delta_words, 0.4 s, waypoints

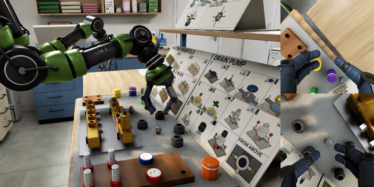R 57 274 697, 0 100 0, -94 0 34, 27, tips 0 -23 145, 12 22 146, -12 22 147. L -190 218 1194, 0 100 -1, 52 1 85, 28, tips 0 23 145, 12 -22 146, -12 -22 146. Base. Camera 377, -1 30 95, 100 2 0

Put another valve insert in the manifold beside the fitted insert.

R down 46 near 1 close 2t500502500i500498500m500498500 L right 0 tipaway 0 open 1t500500500i500500500m500500500 B500500500
